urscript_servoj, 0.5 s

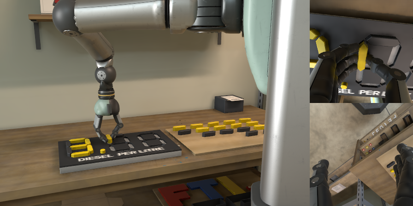R joints 129 36 -113 131 -70 24 93, 396 -144 277, 0 0 -100, 0 100 0, 126, tips 0 -75 145, 23 74 147, 0 74 147, -23 74 147. L joints 89 101 -111 98 -69 -3 -147, 286 622 50, -2 0 -100, 60 -80 -1, 12, tips 0 17 144, 23 -12 147, 0 -13 147, -23 -13 146. Torso joints 785. Base. Camera -683 144 425, 93 28 -23, 29 -96 -1
servoj([2.2499, 0.6198, -1.9801, 2.2911, -1.2161, 0.4123, 1.6318]) # right
rq_move(0) # right
set_thumb([0.000, -0.075, 0.145]) # right
set_index([0.023, 0.074, 0.147]) # right
set_middle([0.000, 0.074, 0.147]) # right
set_ring([-0.023, 0.074, 0.147]) # right
servoj([1.5537, 1.7680, -1.9415, 1.7131, -1.2001, -0.0498, -2.5671]) # left
rq_move(232) # left
set_thumb([0.000, 0.017, 0.144]) # left
set_index([0.023, -0.012, 0.147]) # left
set_middle([0.000, -0.013, 0.147]) # left
set_ring([-0.023, -0.013, 0.146]) # left
set_torso([0.785])
set_base([0.000, 0.000, 0.0000])

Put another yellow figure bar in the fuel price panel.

servoj([2.2494, 0.6184, -1.9802, 2.2895, -1.2161, 0.4126, 1.6314]) # right
servoj([1.5462, 1.7578, -1.9517, 1.7028, -1.1809, -0.0476, -2.5677]) # left
rq_move(255) # left
set_thumb([0.000, 0.008, 0.141]) # left
set_index([0.023, -0.008, 0.145]) # left
set_middle([0.000, -0.008, 0.145]) # left
set_ring([-0.023, -0.009, 0.145]) # left
set_base([0.000, 0.000, -0.0001])
